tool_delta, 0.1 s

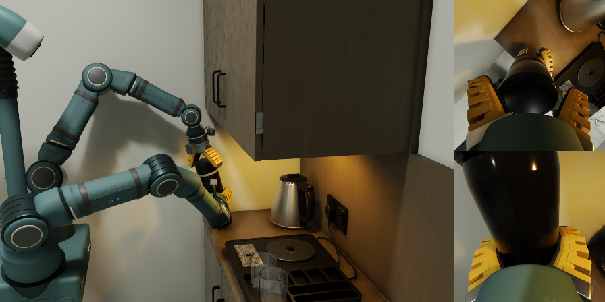R -47 610 1681, -8 -2 100, 97 -25 7, 73. L -76 496 1666, 25 97 3, 73 -17 -66, 87. Camera 733, 0 25 97, 100 0 0

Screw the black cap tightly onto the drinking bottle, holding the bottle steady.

R500500500500500500491 L500499492500500500501
